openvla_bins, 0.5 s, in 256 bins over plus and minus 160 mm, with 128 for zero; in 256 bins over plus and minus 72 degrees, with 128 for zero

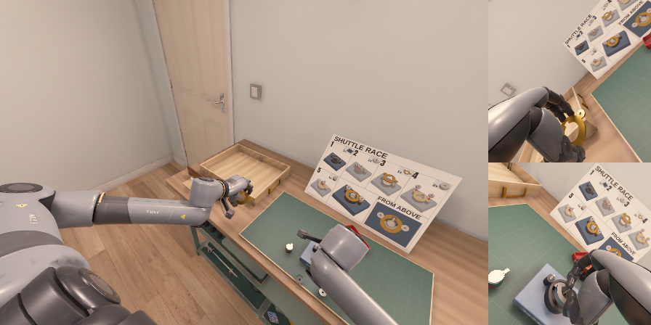R 264 288 584, -1 83 56, 61 -44 66, 0, tips 16 37 107, 24 53 109, 6 45 64, -14 43 56. L -10 132 706, 12 58 81, -65 66 -38, 51, tips 17 -12 124, 27 -80 125, 6 -80 125, -14 -43 57. Camera 1440, 0 -82 -57

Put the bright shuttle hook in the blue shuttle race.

128 131 132 132 135 130 0 128 128 128 128 128 128 128 128 128 128 128 128 128 128 128 128 128 128 97 128 128 128 128 128 128 128 128 128 128 128 128
